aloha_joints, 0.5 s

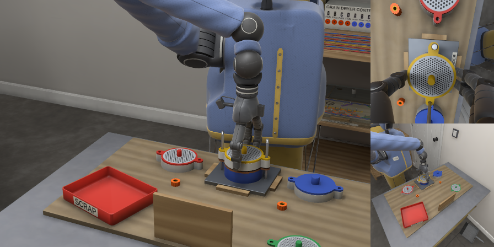R joints 131 23 -112 127 -64 27 26, 559 -20 95, 1 0 -100, -97 24 -1, 101, tips 0 -66 177, 15 58 178, -15 58 178. Torso joints 448. Base. Camera 2094 104 874, -90 -17 -41, -18 98 -1
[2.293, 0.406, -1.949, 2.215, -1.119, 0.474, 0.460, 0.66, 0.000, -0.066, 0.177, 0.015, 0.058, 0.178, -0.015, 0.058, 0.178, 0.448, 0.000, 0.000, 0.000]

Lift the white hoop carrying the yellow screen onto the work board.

[2.389, 0.422, -1.906, 2.166, -1.165, 0.613, 0.413, 0.57, 0.000, -0.049, 0.177, 0.015, 0.044, 0.178, -0.015, 0.043, 0.178, 0.448, 0.000, 0.000, 0.000]
